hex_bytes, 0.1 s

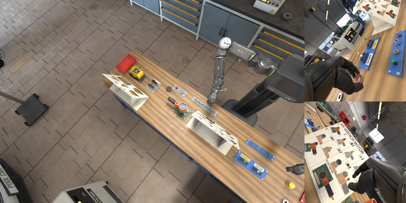R 340 1334 460, -22 94 -26, -27 -32 -91, 6, tips 12 26 105, 13 53 105, 5 36 62, -9 34 56, -18 33 50. L 877 1424 -45, -12 98 -13, 95 16 29, 19, tips 13 -22 105, 20 -54 106, 6 -53 105, -8 -34 48, -18 -34 43. Base. Camera 1548, -11 93 35, 99 12 0

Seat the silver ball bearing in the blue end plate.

7FA803806800800800EC58008008008008008008008008008008008008008008008237F97B18247F27D8F278008008008008008008008008008008008007FC7F47F6800800800
